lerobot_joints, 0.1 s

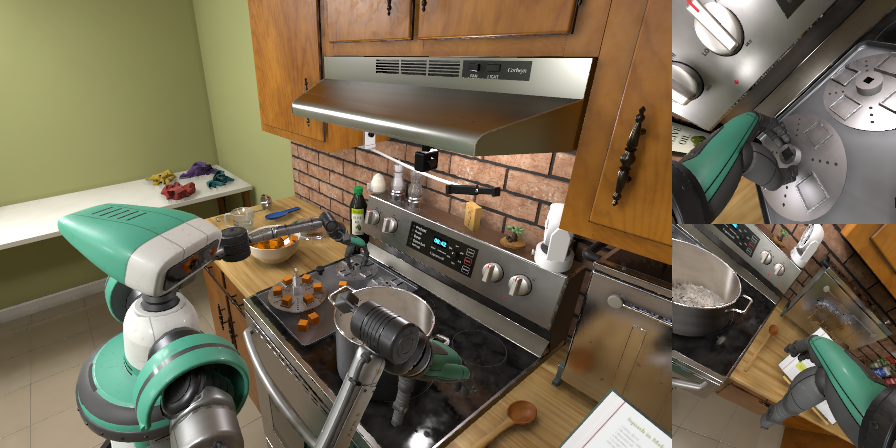R joints -50 80 111 105 95 -105 6, 330 -497 284, 0 0 -100, 100 0 0, 96, tips 15 -12 123, 21 106 124, 4 106 125, -13 107 122, -28 104 102. L joints 96 24 -84 40 80 -55 9, 754 228 27, 0 0 -100, -99 13 0, 37, tips 15 -21 124, 24 -73 125, 6 -73 125, -10 -40 66, -22 -39 59. Torso joints 230. Base. Camera -17 -777 784, 51 75 -42, 82 -57 -3
{"right_j1.pos": -49.7, "right_j2.pos": 79.8, "right_j3.pos": 110.5, "right_j4.pos": 105.0, "right_j5.pos": 95.0, "right_j6.pos": -105.1, "right_j7.pos": 5.6, "right_grip.pos": 100, "right_thumb_x.pos": 14.9, "right_thumb_y.pos": -12.0, "right_thumb_z.pos": 123.1, "right_index_x.pos": 21.1, "right_index_y.pos": 105.6, "right_index_z.pos": 124.2, "right_middle_x.pos": 3.9, "right_middle_y.pos": 106.3, "right_middle_z.pos": 125.3, "right_ring_x.pos": -12.6, "right_ring_y.pos": 106.7, "right_ring_z.pos": 121.6, "right_little_x.pos": -28.2, "right_little_y.pos": 104.3, "right_little_z.pos": 102.2, "left_j1.pos": 96.0, "left_j2.pos": 24.4, "left_j3.pos": -84.2, "left_j4.pos": 39.8, "left_j5.pos": 79.5, "left_j6.pos": -55.2, "left_j7.pos": 9.3, "left_grip.pos": 38, "left_thumb_x.pos": 14.9, "left_thumb_y.pos": -20.7, "left_thumb_z.pos": 124.2, "left_index_x.pos": 23.8, "left_index_y.pos": -72.6, "left_index_z.pos": 125.2, "left_middle_x.pos": 6.4, "left_middle_y.pos": -72.7, "left_middle_z.pos": 125.3, "left_ring_x.pos": -9.8, "left_ring_y.pos": -40.1, "left_ring_z.pos": 65.7, "left_little_x.pos": -21.5, "left_little_y.pos": -39.2, "left_little_z.pos": 59.2, "t1.pos": 230.2, "forward.pos": 0.0, "left.pos": 0.0, "turn_left.pos": 0.0}

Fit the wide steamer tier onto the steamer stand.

{"right_j1.pos": -49.7, "right_j2.pos": 79.8, "right_j3.pos": 110.5, "right_j4.pos": 104.9, "right_j5.pos": 95.0, "right_j6.pos": -105.1, "right_j7.pos": 5.6, "right_grip.pos": 100, "right_thumb_x.pos": 14.9, "right_thumb_y.pos": -12.0, "right_thumb_z.pos": 123.1, "right_index_x.pos": 21.1, "right_index_y.pos": 105.6, "right_index_z.pos": 124.3, "right_middle_x.pos": 3.9, "right_middle_y.pos": 106.3, "right_middle_z.pos": 125.3, "right_ring_x.pos": -12.6, "right_ring_y.pos": 106.7, "right_ring_z.pos": 121.6, "right_little_x.pos": -28.2, "right_little_y.pos": 104.3, "right_little_z.pos": 102.2, "left_j1.pos": 95.9, "left_j2.pos": 24.4, "left_j3.pos": -84.2, "left_j4.pos": 39.7, "left_j5.pos": 79.6, "left_j6.pos": -55.2, "left_j7.pos": 9.2, "left_grip.pos": 34, "left_thumb_x.pos": 14.9, "left_thumb_y.pos": -23.7, "left_thumb_z.pos": 124.2, "left_index_x.pos": 23.8, "left_index_y.pos": -70.6, "left_index_z.pos": 125.2, "left_middle_x.pos": 6.4, "left_middle_y.pos": -69.7, "left_middle_z.pos": 125.3, "left_ring_x.pos": -9.9, "left_ring_y.pos": -40.1, "left_ring_z.pos": 65.5, "left_little_x.pos": -21.3, "left_little_y.pos": -39.2, "left_little_z.pos": 59.2, "t1.pos": 230.2, "forward.pos": 0.0, "left.pos": 0.0, "turn_left.pos": 0.0}
